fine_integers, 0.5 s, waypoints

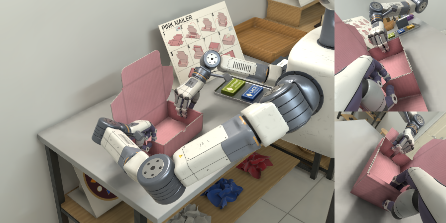R 534 -61 43, 7 22 -97, 10 97 23, 4, tips 15 35 124, 22 54 122, 6 55 123, -11 47 61, -22 42 51. L 519 160 43, -22 -38 -90, -15 92 -35, 0, tips 18 -37 104, 19 -51 109, 6 -45 63, -11 -43 56, -22 -42 51. Base. Camera -240 1121 967, 49 -68 -54, -81 -59 0
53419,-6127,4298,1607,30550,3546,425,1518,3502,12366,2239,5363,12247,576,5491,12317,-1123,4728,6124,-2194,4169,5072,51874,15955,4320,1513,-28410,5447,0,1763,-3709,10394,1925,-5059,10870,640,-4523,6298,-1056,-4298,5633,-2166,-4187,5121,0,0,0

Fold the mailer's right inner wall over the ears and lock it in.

53272,-6126,1432,1899,31060,3164,0,1808,5824,11458,2168,5101,12187,593,5030,12035,-1123,4628,6024,-2170,4179,5058,52024,15864,3961,1509,-28351,5474,0,2156,-4793,10015,2320,-3556,9775,637,-4525,6314,-1072,-4313,5599,-2129,-4194,5060,-1,0,0
